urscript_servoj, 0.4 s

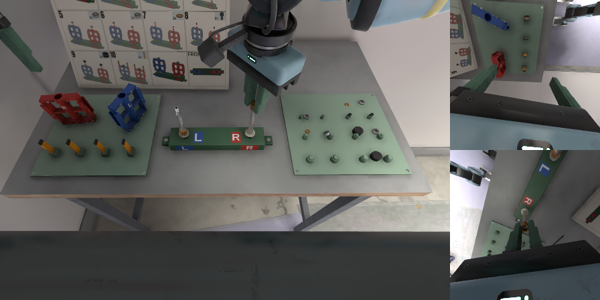R joints 141 21 -107 102 -72 78 -54, 470 -55 131, 0 0 -100, 76 65 1, 15. L joints 139 66 -91 116 -75 102 -49, 433 331 198, -1 1 -100, -99 17 1, 110. Torso joints 378. Base. Head 0 60. Camera 191 0 437, 50 0 -87, 0 -100 0
servoj([2.4596, 0.3635, -1.8601, 1.7849, -1.2510, 1.3548, -0.9404]) # right
rq_move(220) # right
servoj([2.4210, 1.1508, -1.5896, 2.0169, -1.3172, 1.7838, -0.8514]) # left
rq_move(0) # left
set_torso([0.378])
set_base([0.000, 0.000, 0.0000])
set_head([0.0014, 1.0489])

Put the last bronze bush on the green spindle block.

servoj([2.4429, 0.3614, -1.8699, 1.7877, -1.2688, 1.3406, -0.9355]) # right
rq_move(255) # right
servoj([2.4207, 1.1502, -1.5898, 2.0158, -1.3174, 1.7836, -0.8519]) # left
set_head([0.0029, 1.0476])
